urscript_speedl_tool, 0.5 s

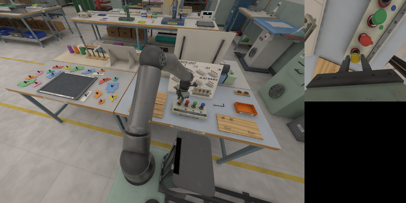R 225 642 554, 0 100 0, 32 0 -95, 33. Base. Camera 735, 0 77 64, 100 0 0

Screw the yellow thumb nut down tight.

speedl(in_tool([-0.001, 0.000, 0.001, 0.00, 0.01, -2.08]), a=5)
rq_move(179)
set_base([0.000, 0.000, 0.000])
